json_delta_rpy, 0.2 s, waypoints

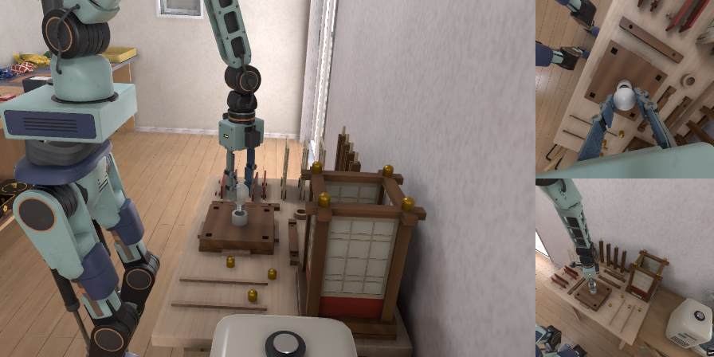R 408 -36 130, 0 0 -100, 71 70 0, 42. Base. Camera 473 -1001 601, 0 91 -41, 100 2 4

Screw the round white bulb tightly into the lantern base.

{"arm": {"position": {"x": 0.4, "y": -1.4, "z": -6.0}, "rotation": {"roll": 0.0, "pitch": 0.0, "yaw": -0.1}, "grip": 0.26}, "base": {"forward": -0.1, "left": 0.0, "turn_left": 0.0}}
